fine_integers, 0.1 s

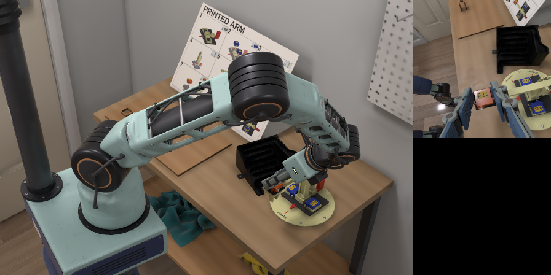R 444 -15 167, -10 59 -80, 99 17 0, 35. Base. Camera -258 -858 1211, 39 66 -64, 86 -51 0
44371,-1496,16694,-16707,-19801,-5556,3485,0,0,0

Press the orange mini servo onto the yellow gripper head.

44367,-1472,16786,-16706,-19798,-5549,3500,-1,10,0
